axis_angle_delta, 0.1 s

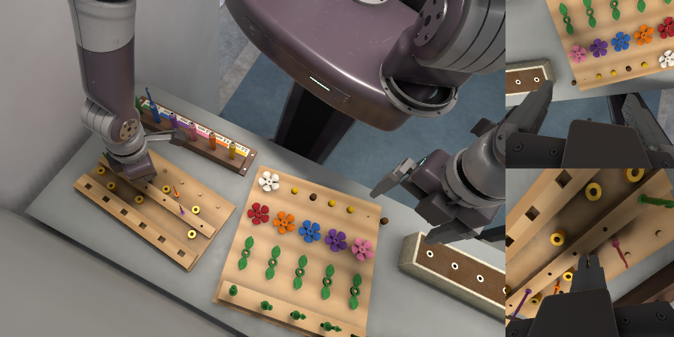R 442 -105 52, -1 0 -100, -32 -95 0, 2. L 208 313 246, 0 1 -100, 0 -100 -1, 94. Base. Camera 499 199 663, -36 -23 -91, -70 71 10

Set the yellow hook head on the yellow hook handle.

right position: -0.1 0.0 0.6; gripper: 0.0
left position: 0.0 0.0 0.0; rotation: 0.43 -0.90 0.05 0.1
base: 0.0 0.0 0.0
